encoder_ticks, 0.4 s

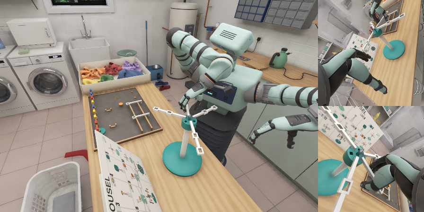R joints 145 34 -98 93 141 -116 152, 466 8 259, -1 -5 -100, 83 -56 2, 36, tips 13 15 104, 18 63 105, 3 64 105. L joints -55 134 91 74 164 -97 -9, 502 295 309, 1 1 -100, -47 88 0, 81, tips 13 10 103, 18 -89 104, 3 -90 105. Torso joints 201. Base. Camera 935 231 647, -61 -51 -60, -66 75 2
3697,2433,934,3103,3653,728,3773,36,13,15,104,18,63,105,3,64,105,1418,3568,3083,2894,3914,949,1945,81,13,10,103,18,-89,104,3,-90,105,201,0,0,2048

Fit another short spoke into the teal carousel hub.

3768,2313,842,2965,3830,675,3886,36,13,14,104,18,62,105,3,64,105,1419,3569,3083,2894,3913,950,1946,81,13,10,103,18,-89,104,3,-90,105,201,0,0,2048
